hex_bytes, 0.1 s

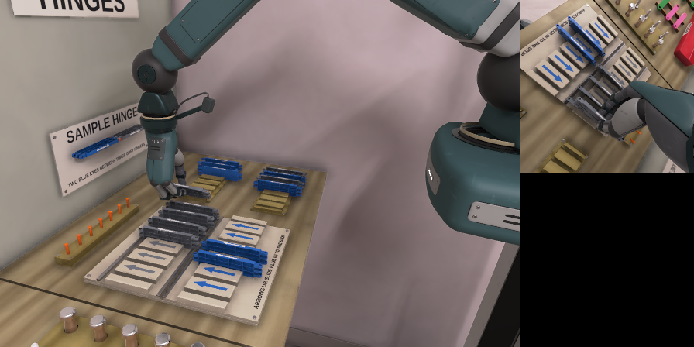R -153 326 642, 16 80 58, -22 60 -77, 5, tips 15 36 124, 24 55 125, 7 55 125. Base. Camera 414, 2 41 91, 100 -4 0

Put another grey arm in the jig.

8248E87528017F07E9FFF800800800800800800800800800800800800
